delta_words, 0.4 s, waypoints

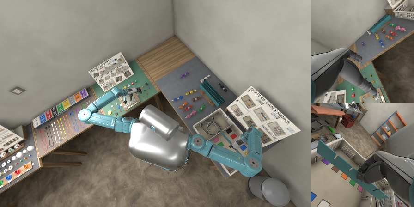R 414 1295 125, -1 100 2, -85 0 -52, 0, tips 16 39 124, 21 52 126, 5 53 125. L -382 1142 566, 0 100 0, -77 0 -64, 96, tips 15 12 123, 21 -106 124, 4 -106 125. Base. Camera 1450, -16 91 38, 98 17 0

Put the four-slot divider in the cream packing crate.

R right 2 down 8 near 2 tipnear 1 cw 1 tipleft 3t502514495i499490496m499495498 B500500500
